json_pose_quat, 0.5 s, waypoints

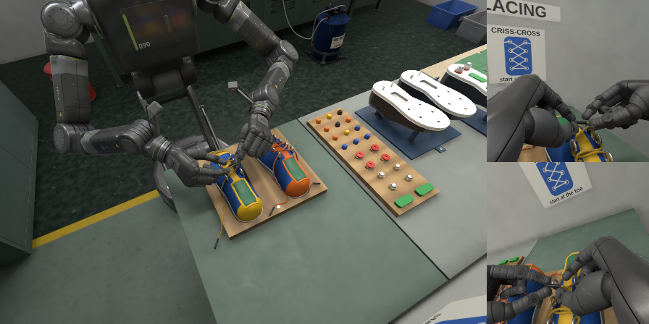R 579 10 121, 19 89 -42, 98 -17 10, 4, tips 15 33 124, 15 61 125, 7 43 74, -10 40 66, -22 39 60. L 579 51 124, 40 -76 -51, -78 2 -63, 0, tips 15 -38 125, 16 -55 126, 6 -43 68, -10 -41 60, -21 -40 55. Base. Camera 927 -89 604, -56 24 -80, 45 89 -4
{"right": {"position": [0.579, 0.010, 0.121], "rotation": [0.313, -0.627, -0.564, -0.437], "gripper": 0.004, "thumb": [0.015, 0.033, 0.124], "index": [0.015, 0.061, 0.125], "middle": [0.007, 0.043, 0.074], "ring": [-0.010, 0.040, 0.066], "little": [-0.022, 0.039, 0.060]}, "left": {"position": [0.579, 0.051, 0.124], "rotation": [0.065, 0.502, -0.709, 0.491], "gripper": 0.000, "thumb": [0.015, -0.038, 0.125], "index": [0.016, -0.055, 0.126], "middle": [0.006, -0.043, 0.068], "ring": [-0.010, -0.041, 0.060], "little": [-0.021, -0.040, 0.055]}, "base": [0.000, 0.000, 0.000]}

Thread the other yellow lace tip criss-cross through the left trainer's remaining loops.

{"right": {"position": [0.581, 0.020, 0.118], "rotation": [0.315, -0.626, -0.563, -0.438], "index": [0.015, 0.060, 0.126], "little": [-0.021, 0.040, 0.059]}, "left": {"thumb": [0.016, -0.044, 0.123], "index": [0.018, -0.050, 0.124]}}
